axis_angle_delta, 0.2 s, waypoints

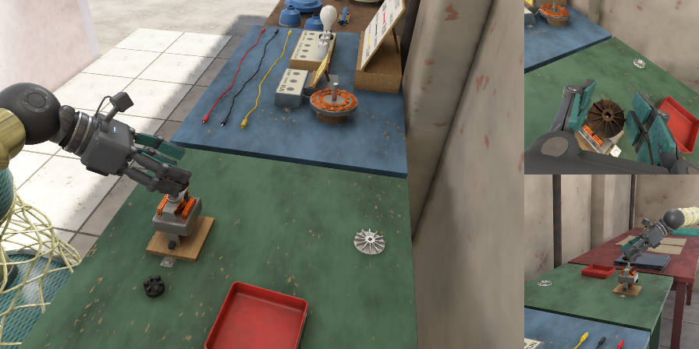R 687 48 948, 64 48 -60, 60 -80 0, 57. Camera 1027 -427 1389, -27 73 -63, 94 35 0

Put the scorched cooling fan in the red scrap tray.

position: 0.3 -0.3 1.7; rotation: -0.09 0.32 -0.94 0.8; gripper: 5.5
